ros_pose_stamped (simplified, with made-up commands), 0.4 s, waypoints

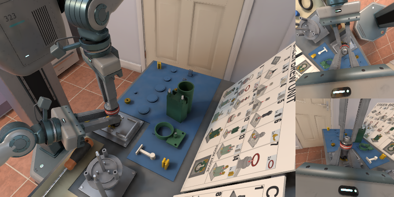R 485 -80 55, 39 86 -34, 91 -42 0, 29. L 486 -79 118, 0 0 -100, -91 41 0, 27. Camera 808 -386 538, -38 61 -70, 87 49 -4
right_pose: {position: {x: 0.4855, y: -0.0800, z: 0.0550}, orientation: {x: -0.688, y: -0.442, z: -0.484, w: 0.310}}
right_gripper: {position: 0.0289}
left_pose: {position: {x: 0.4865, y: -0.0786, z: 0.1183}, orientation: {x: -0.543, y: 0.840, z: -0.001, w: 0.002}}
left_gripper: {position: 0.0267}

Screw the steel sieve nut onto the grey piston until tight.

right_pose: {position: {x: 0.4851, y: -0.0813, z: 0.0558}, orientation: {x: -0.690, y: -0.442, z: -0.483, w: 0.308}}
right_gripper: {position: 0.0197}
left_pose: {position: {x: 0.4866, y: -0.0791, z: 0.1186}, orientation: {x: -0.544, y: 0.839, z: 0.000, w: 0.002}}
left_gripper: {position: 0.0127}
